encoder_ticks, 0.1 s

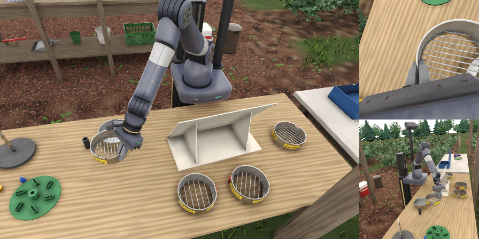R joints 43 51 83 -24 18 35, 473 -427 113, 27 -43 -86, -84 -54 0, 5. Torso joints 573. Base. Camera 994 -352 835, -67 20 -72, 23 97 5
2541,2625,2997,1777,2249,2445,5,573,0,0,2048

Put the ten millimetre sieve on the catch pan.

2562,2604,3037,1899,2213,2255,0,573,0,0,2048
